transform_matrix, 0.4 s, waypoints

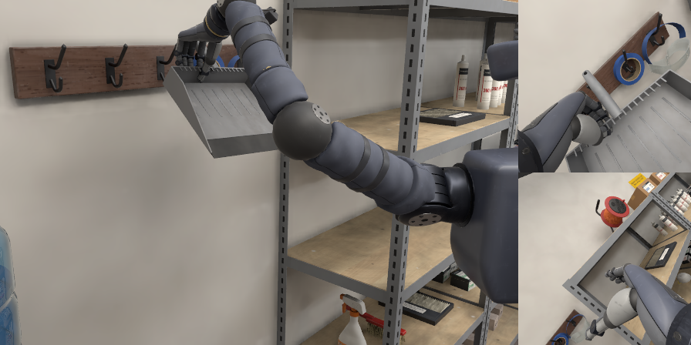R 336 -97 742, 30 95 9, 93 -31 18, 96, tips 15 -12 123, 21 106 124, 4 106 125, -13 107 122, -28 104 102. L 285 665 642, 28 22 -94, -80 -49 -35, 0, tips 16 -39 124, 21 -54 124, 4 -52 125, -13 -49 121, -28 -52 109. Camera -882 602 730, 96 -6 -26, -6 -100 1
right matrix: -0.194 0.934 0.301 0.336 -0.029 -0.312 0.950 -0.097 0.981 0.175 0.087 0.742; gripper: 0.096; thumb: 0.015 -0.012 0.123; index: 0.021 0.106 0.124; middle: 0.004 0.106 0.125; ring: -0.013 0.107 0.122; little: -0.028 0.104 0.102
left matrix: 0.537 -0.797 0.276 0.285 -0.843 -0.491 0.220 0.665 -0.040 -0.351 -0.936 0.642; gripper: 0.000; thumb: 0.016 -0.039 0.124; index: 0.021 -0.054 0.124; middle: 0.004 -0.052 0.125; ring: -0.013 -0.049 0.121; little: -0.028 -0.052 0.109

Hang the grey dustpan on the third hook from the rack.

right matrix: -0.194 0.934 0.301 0.336 -0.029 -0.312 0.950 -0.098 0.981 0.175 0.088 0.742
left matrix: 0.519 -0.805 0.287 0.279 -0.855 -0.484 0.186 0.692 -0.011 -0.342 -0.940 0.628; gripper: 0.001; thumb: 0.014 -0.058 0.116; index: 0.021 -0.047 0.121; middle: 0.005 -0.047 0.123; ring: -0.012 -0.046 0.121; little: -0.027 -0.053 0.109
